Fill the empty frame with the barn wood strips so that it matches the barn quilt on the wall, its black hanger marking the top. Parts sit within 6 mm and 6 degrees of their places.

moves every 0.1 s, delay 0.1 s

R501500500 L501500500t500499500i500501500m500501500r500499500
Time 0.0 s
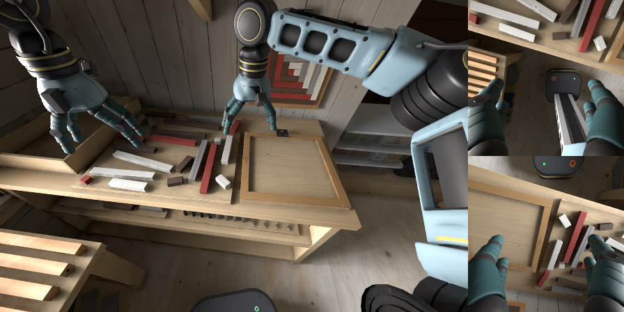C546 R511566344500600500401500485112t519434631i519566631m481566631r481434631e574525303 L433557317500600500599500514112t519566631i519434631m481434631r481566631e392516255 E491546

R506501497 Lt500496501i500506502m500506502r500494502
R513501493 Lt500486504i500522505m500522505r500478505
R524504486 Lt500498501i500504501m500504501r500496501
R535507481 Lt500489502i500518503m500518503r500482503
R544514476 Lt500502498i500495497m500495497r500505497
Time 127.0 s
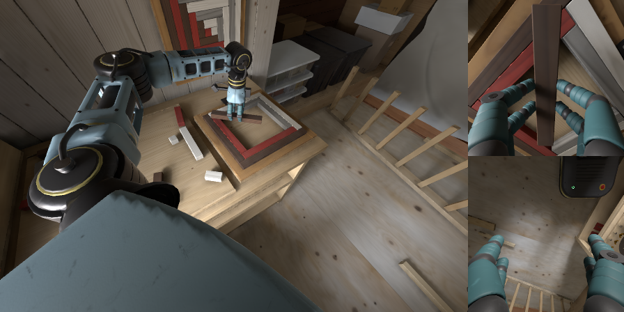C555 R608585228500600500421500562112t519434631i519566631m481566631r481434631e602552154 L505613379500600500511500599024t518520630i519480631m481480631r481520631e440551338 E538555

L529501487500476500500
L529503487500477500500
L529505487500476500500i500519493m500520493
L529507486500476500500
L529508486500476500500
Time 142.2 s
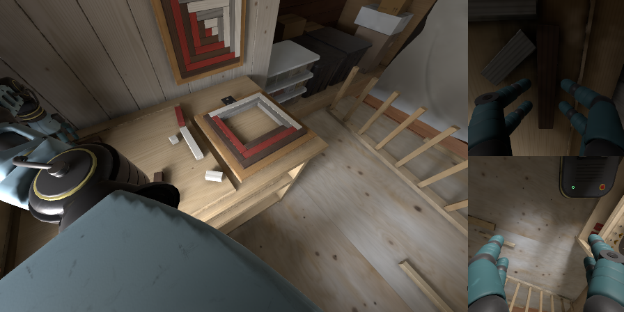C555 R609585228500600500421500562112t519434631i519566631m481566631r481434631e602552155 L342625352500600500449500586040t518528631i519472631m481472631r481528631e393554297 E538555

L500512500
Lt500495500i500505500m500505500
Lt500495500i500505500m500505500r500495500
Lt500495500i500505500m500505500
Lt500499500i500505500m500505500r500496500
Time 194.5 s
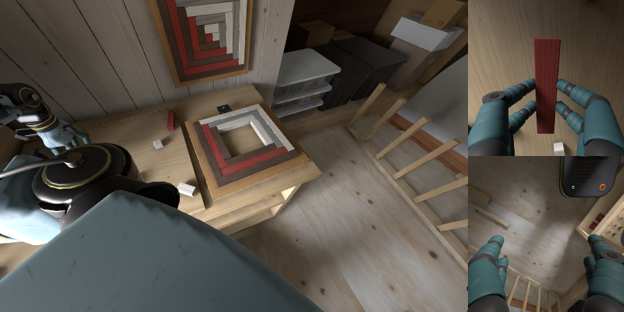C555 R609585228500600500421500562112t519434631i519566631m481566631r481434631e602551155 L373615334498600500476500597024t518520630i519480631m481480631r481520631e389542262 E538555

L572500515500497499500
L573500513
L573500512500497499500e498500522
L573500511e498504526
L573499510500497499500e499506532
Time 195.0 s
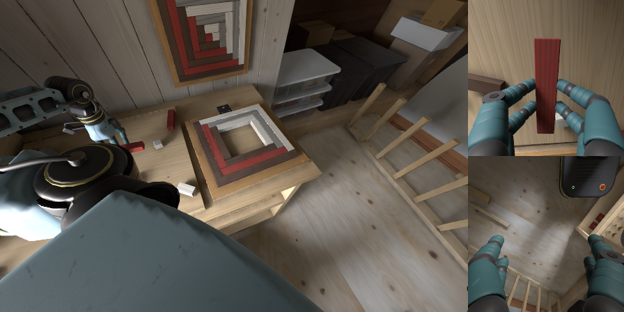C555 R609585228500600500421500562112t519434631i519566631m481566631r481434631e602551155 L402615340499600500473500596024t518520630i519480631m481480631r481520631e388540268 E538555

L573500508e501507538
L573499508500498499500
L573500507500498499500
L573500506500497499500
L573500505
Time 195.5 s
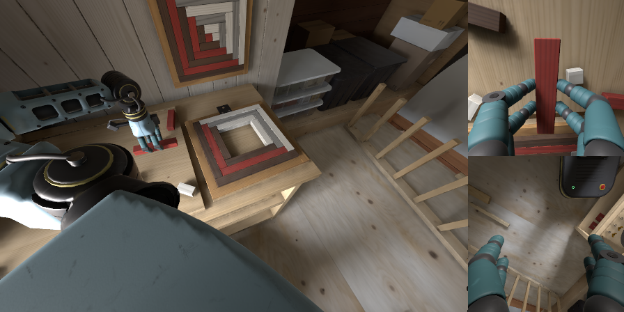C555 R609585228500600500421500562112t519434631i519566631m481566631r481434631e602551155 L432615344499600500470500595024t518520630i519480631m481480631r481520631e389543284 E538555

L573500505501498499500
L572499506501498499500
L572499506500498499500
L572499506500497499500
L572500507
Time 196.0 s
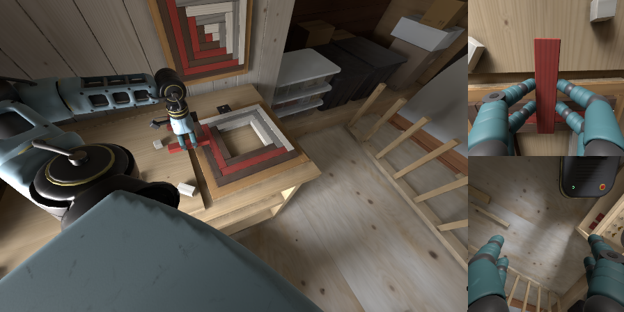C555 R609585228500600500421500562112t519434631i519566631m481566631r481434631e602551155 L462615346499600500467500594024t518520630i519480631m481480631r481520631e398547308 E538555

L572501507501497499500
L572503508
L572505509501498499500e559511542
L567507510500498499500e557510534
L559506510501498499500
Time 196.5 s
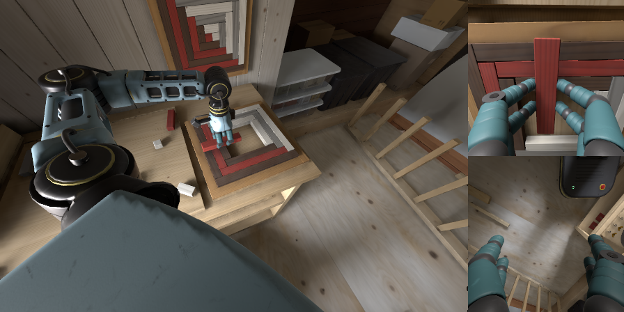C555 R609585228500600500421500562112t519434631i519566631m481566631r481434631e602551155 L495617350499600499463500593024t518520630i519480631m481480631r481520631e425555332 E538555

L547504508
L535502506501499499500
L522501504
L511500503
hold
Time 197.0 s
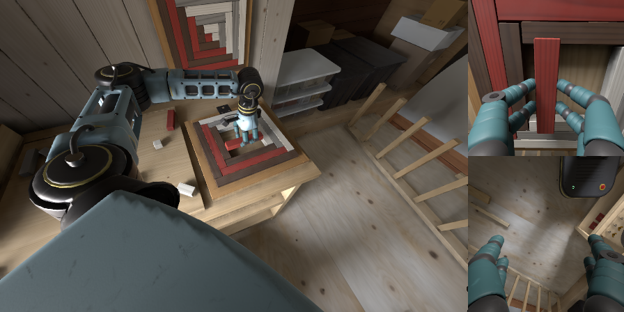C555 R608585228500600500421500562112t519434631i519566631m481566631r481434631e602551155 L511618353499600499461500592024t518520630i519480631m481480631r481520631e437557337 E538555

hold
hold
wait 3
L499499498
hold
hold
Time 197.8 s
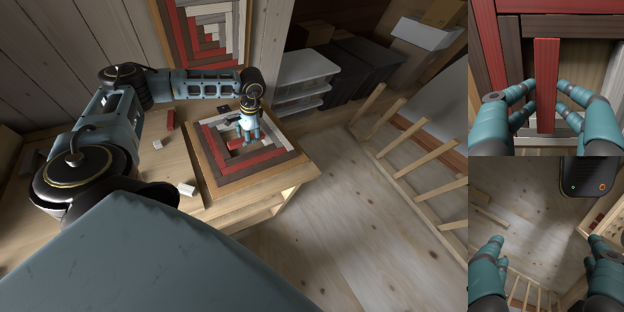C555 R608585228500600500421500562112t519434631i519566631m481566631r481434631e602551155 L512618353500600500461500592024t518520630i519480631m481480631r481520631e438557337 E538555

hold
L500505499
L500510499
L500514499
L499514499
L499514499
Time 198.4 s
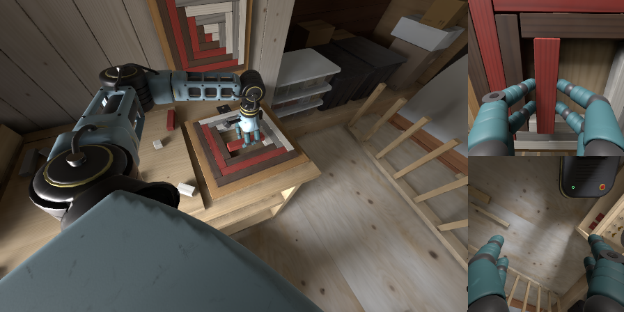C555 R608585228500600500421500562112t519434631i519566631m481566631r481434631e602551155 L512621353500600500461500592024t518520630i519480631m481480631r481520631e438558337 E538555

L499513500
L500511500
L500510499
hold
L499503499
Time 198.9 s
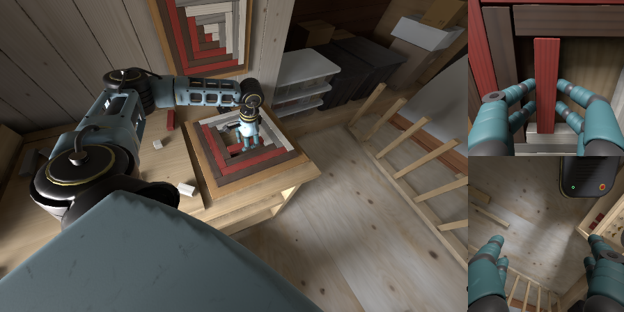C555 R608585228500600500421500562112t519434631i519566631m481566631r481434631e602551155 L512627353500600500461500592024t518520630i519480631m481480631r481520631e439560337 E538555

hold
hold
L499500500t500494499i500510497m500510497r500490497
L499500501499500499500t500501500i500501500m500501500r500501500
L499498502493500497500t500502500i500498500m500498500r500502500
L498497503486500494500t500504500i500497500m500497500r500503500
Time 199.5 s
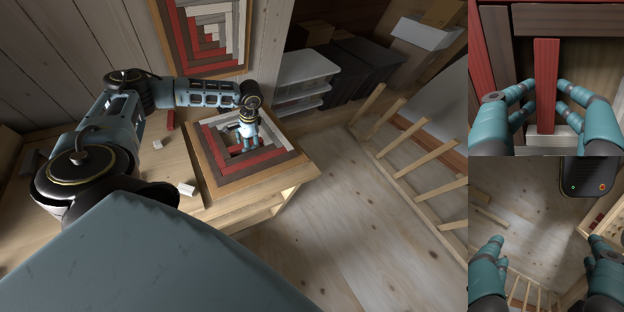C555 R608585228500600500421500562112t519434631i519566631m481566631r481434631e602551155 L512627353500600499461501592027t518522631i519479631m481479631r481522631e438560337 E538555

L499496502480500491500m500497500
L499495500478500490500t500501500r500502500
L502496495482500492500i500498500
L504496489488500495500i500498500m500499500
L506498485494500497500r500501500
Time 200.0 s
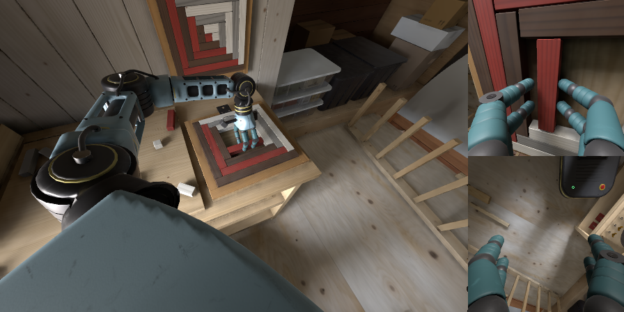C555 R608585228500600500421500562112t519434631i519566631m481566631r481434631e602551154 L512626352511596474463529588032t518525631i519476631m481476631r481524631e437561336 E538555

L506499484
L505500488
L503499491
hold
hold
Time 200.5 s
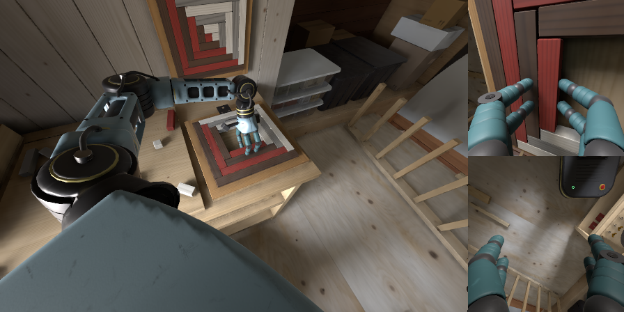C555 R608585228500600500421500562112t519434631i519566631m481566631r481434631e602551155 L514625347513595470463532587034t518525631i519475631m481475631r481526631e437562336 E538555

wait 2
L500499500
L499497502r500499500
L498489502
L496481502501500501500
L489477505503503502500
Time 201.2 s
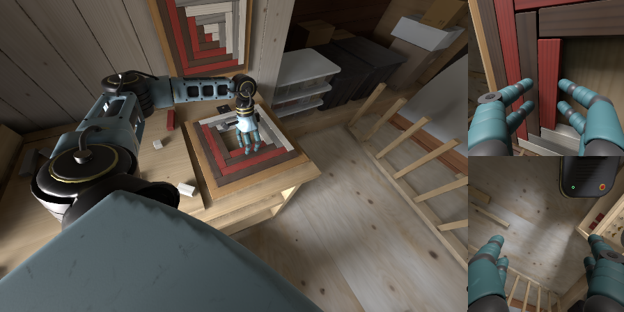C555 R608585228500600500421500562112t519434631i519566631m481566631r481434631e602551155 L514623348513595470463532587033t518524631i519475631m481475631r481525631e436561336 E538555

L481478509506507503500t500503500i500497500m500497500r500503500
L473483513508513503500
L468489515509518503500t500503500
L465494516509521502500
L464497516509522502500
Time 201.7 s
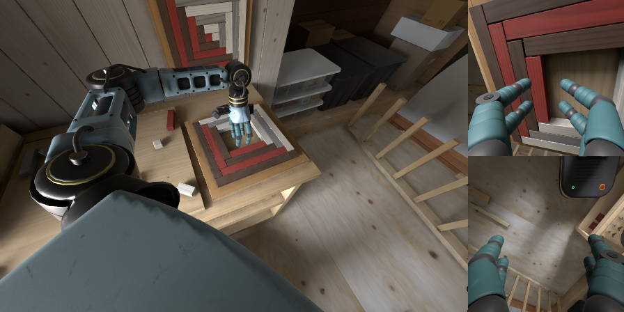C555 R608585228500600500421500562112t519434631i519566631m481566631r481434631e602551155 L503616354505598479479521595039t518528631i519472631m481473631r481528631e431557335 E538555

L464499516509522502500
L465499516510522501500
L465499516510522501500
L465499516510522500500
L464500517509522499500
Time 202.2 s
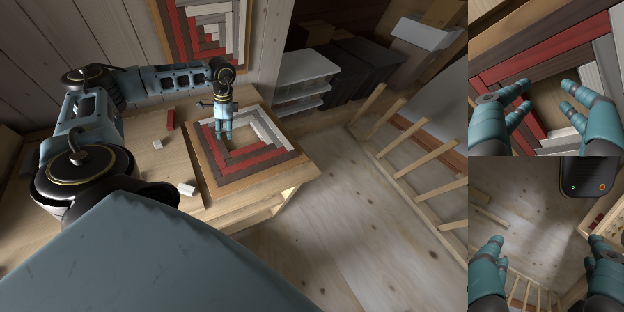C555 R608585228500600500421500562112t519434631i519566631m481566631r481434631e602551155 L490616360500600491507509599040t518528631i519472631m481472631r481528631e423555332 E538555

L463500517508522499500
L463499517506522499500
L462499518503523500500
L461499518501524500500
L461500519501524500500
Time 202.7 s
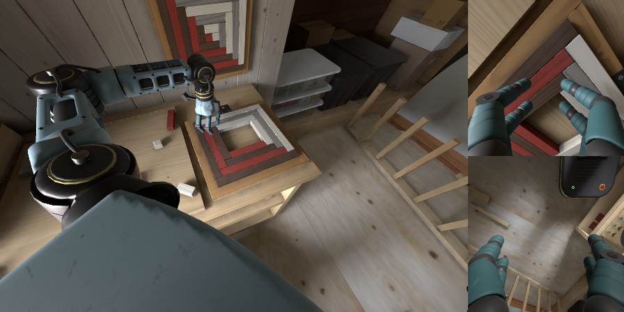C555 R609585228500600500421500562112t519434631i519566631m481566631r481434631e602551155 L473616369500600499542501591040t518528631i519472631m481472631r481528631e412553324 E538555

L461499519501524500500
L461499519501524500500
L461499519500524500500
L461499518500524500500
L461500518500524500500
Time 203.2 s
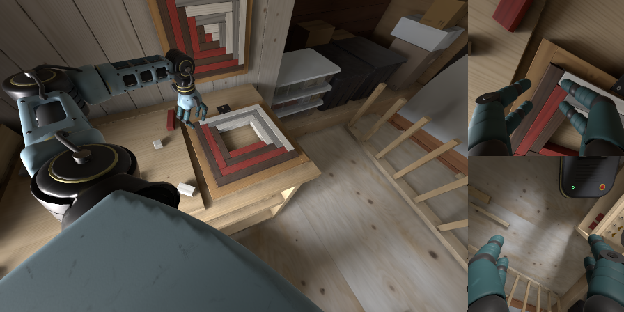C555 R609585228500600500421500562112t519434631i519566631m481566631r481434631e602551155 L457616377501600499570500571040t518528631i519472631m481472631r481528631e408551320 E538555

L461500518501524501500
L461501518501524501500
L461501519501524500500
L461501519501524500500
L462501518501523500500
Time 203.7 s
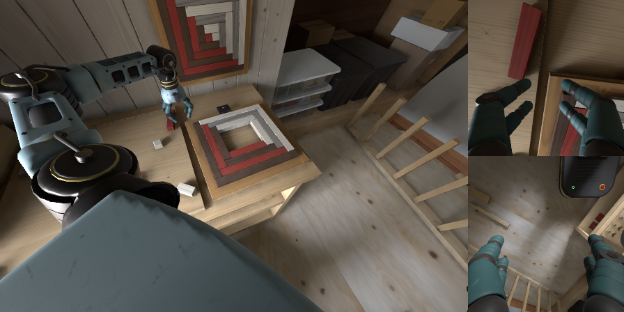C555 R609585228500600500421500562112t519434631i519566631m481566631r481434631e602551155 L443617385500600499589500546040t518528631i519472631m481472631r481528631e406550319 E538555

L465501516501521501500
L470500513500518501500
L477500510500514501500
L483499508500510500500
hold
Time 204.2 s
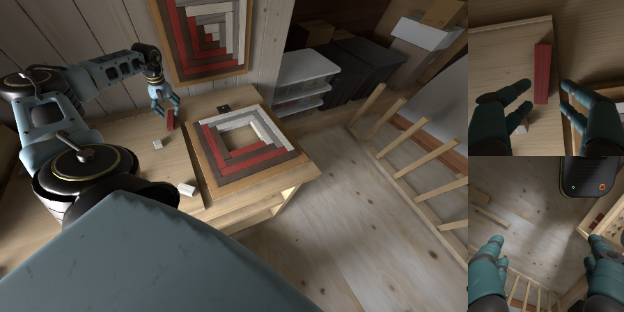C555 R609585228500600500421500562112t519434631i519566631m481566631r481434631e602551155 L430617391500600499598500521040t518528631i519472631m481472631r481528631e407551319 E538555

hold
hold
L500499499501500501500
hold
hold
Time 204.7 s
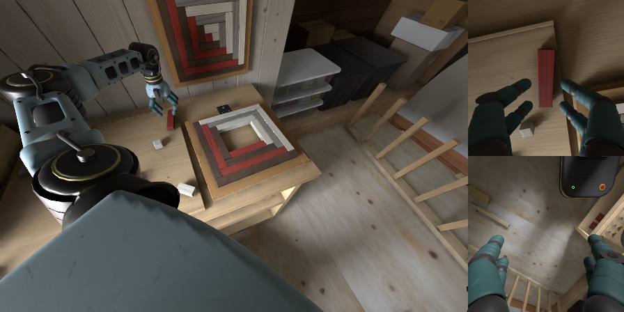C555 R609585228500600500421500562112t519434631i519566631m481566631r481434631e602551155 L428617392500600500598500517040t518528631i519472631m481472631r481528631e407551320 E538555

hold
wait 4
L500507499
L500516499
L500522500
L500522500
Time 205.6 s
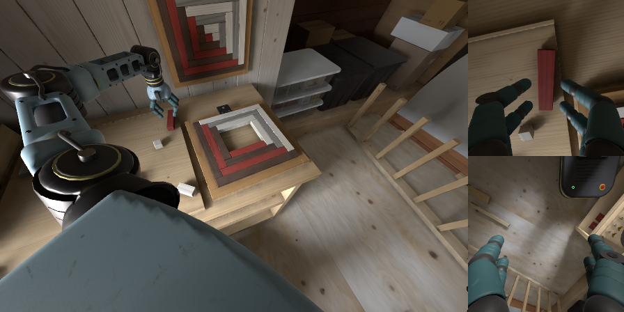C555 R609585228500600500421500562112t519434631i519566631m481566631r481434631e602551155 L428620392500600500598500518040t518528631i519472631m481472631r481528631e408551320 E538555

L500520499
L500517499t500496500i500506500m500505500r500495500
L500512499
Lt500496500i500506500m500505500r500495500
Lt500496500i500506500m500505500r500495500
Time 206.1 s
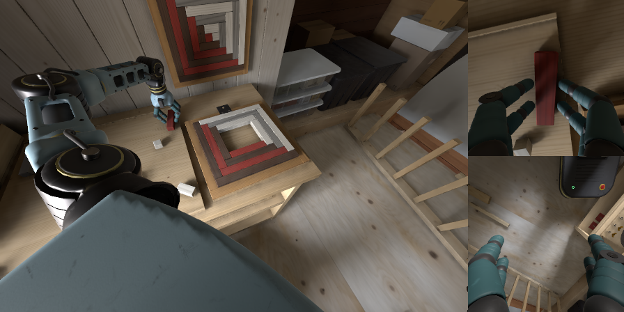C555 R609585228500600500421500562112t519434631i519566631m481566631r481434631e602551155 L428628393500600500598500518031t518524631i519477631m481477631r481524631e409553321 E538555

L500500499t500496500i500506500m500505500r500495500
Lt500496500i500503500m500505500r500495500
Lt500498499i500506498m500505498r500495498
Lt500493498i500514495m500512496r500488496
Lt500488496i500521492m500519493r500481493
L500494499t500488496i500520492m500519493r500480493
L500485499
L505474496
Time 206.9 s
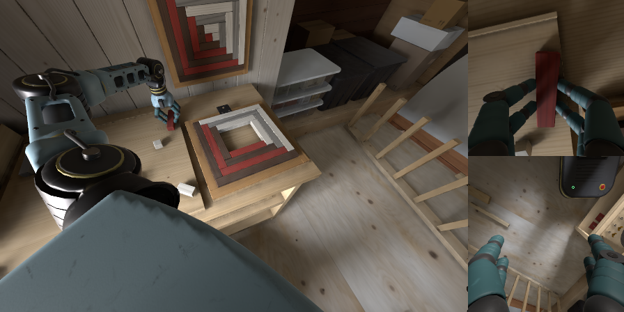C555 R609585228500600500421500562112t519434631i519566631m481566631r481434631e602551155 L428628393500600500598500518024t518521630i519481631m481480631r481521631e409553321 E538555

L514465492500499499500
L529465486500498499500
L544472480500496500500
L557483474500495500500
L564491471500494500500
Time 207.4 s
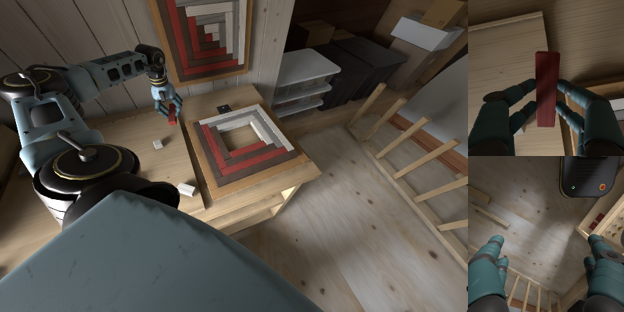C555 R609585228500600500421500562112t519434631i519566631m481566631r481434631e602551155 L436617389500600500598500520024t518521630i519481631m481480631r481521631e407551319 E538555

L567496470499494499500
L568499469499493499500
L568500469499493499500
L568501469499494500500
L567502469500494500500
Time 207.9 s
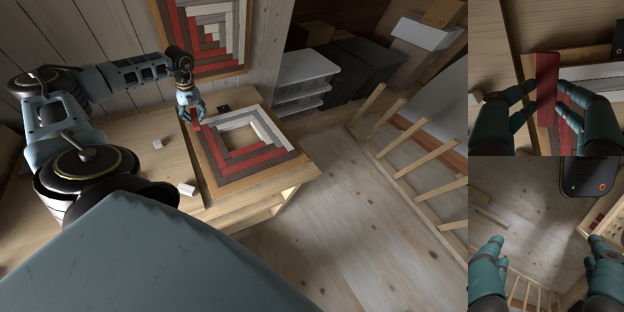C555 R609585228500600500421500562112t519434631i519566631m481566631r481434631e602551155 L463615377500600500596500528024t518521630i519481631m481480631r481521631e410552322 E538555

L567505469500494499500e529511521
L562506471500494499500e530509520
L555506474500495499500
L544504479500496500500
L533502484500497499500
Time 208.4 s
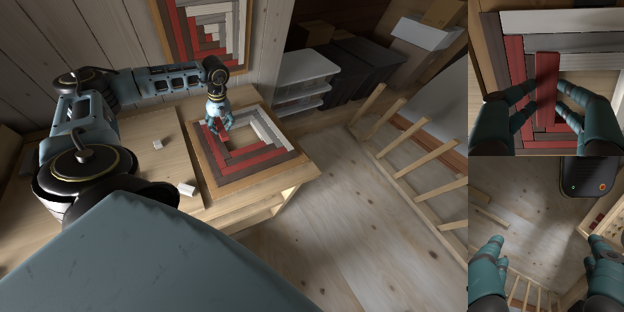C555 R608585228500600500421500562112t519434631i519566631m481566631r481434631e602551155 L489617366500600500593500537024t518521630i519481631m481480631r481521631e421556330 E538555

L522501489
hold
hold
L501499499
hold
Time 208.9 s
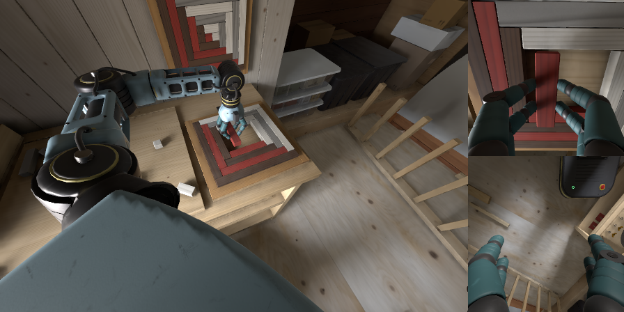C555 R608585228500600500421500562112t519434631i519566631m481566631r481434631e602551155 L498618361500600500592500539024t518521630i519481631m481480631r481521631e427558333 E538555

hold
L500504499500499500500
L499510499
L499514499
L499515500
L500514499
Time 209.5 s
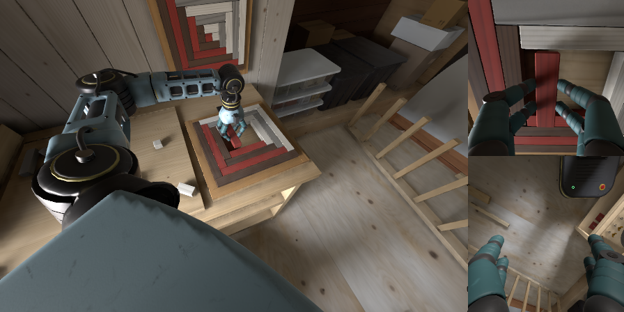C555 R608585228500600500421500562112t519434631i519566631m481566631r481434631e602551155 L498622361500600500592500540024t518521630i519481631m481480631r481521631e427559333 E538555

L500513499500499500500
L500512499
L499510499
hold
hold
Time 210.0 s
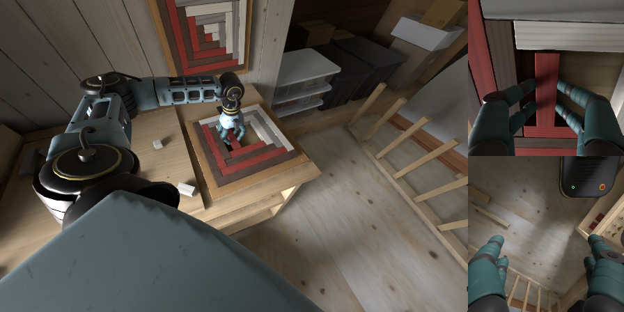C555 R608585228500600500421500562112t519434631i519566631m481566631r481434631e602551155 L498626361500600500591500541024t518521630i519481631m481480631r481521631e428560333 E538555

L500500499
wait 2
L501500500t500494499i500510497m500510497r500490497
L501499500500500502500t500499500i500499500m500499500r500499500
L502498501497500508500t500502500i500498500m500498500r500502500
L503496501494500515500t500504500i500497500m500497500r500504500
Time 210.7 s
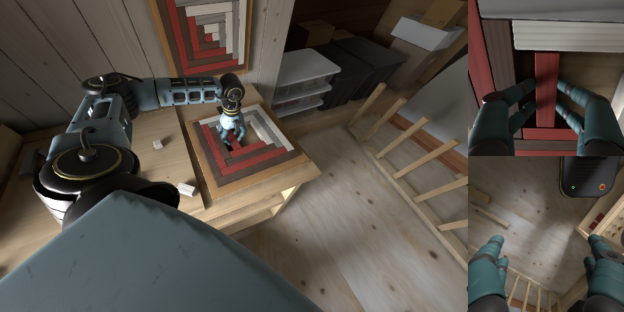C555 R608585228500600500421500562112t519434631i519566631m481566631r481434631e602551155 L498627361499600500591501541027t518522631i519479632m481479631r481521631e428561333 E538555

L503495500491500520500
L501495499491500522500t500501500
L496495497493500518500i500497500m500498500
L490496494495501513500m500498500
L486498493
